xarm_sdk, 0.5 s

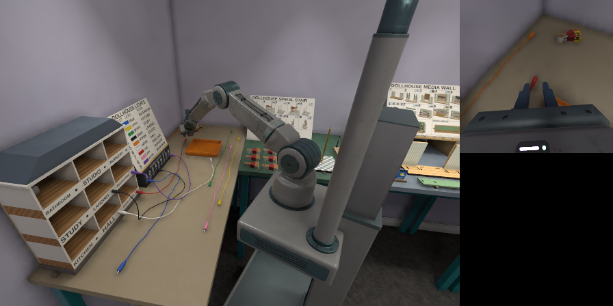R 811 -278 861, 57 -40 -72, -55 -83 3, 26. Base. Camera -57 652 1426, 45 -75 -49, -86 -52 2
arm.set_servo_cartesian([811.2, -278.3, 860.9, 177.5, -43.9, -31.6])
arm.set_gripper_position(198)
base.move(0.0, 0.0, 0.0)

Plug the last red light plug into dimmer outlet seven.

arm.set_servo_cartesian([823.5, -276.5, 859.4, 180.1, -43.9, -35.3])
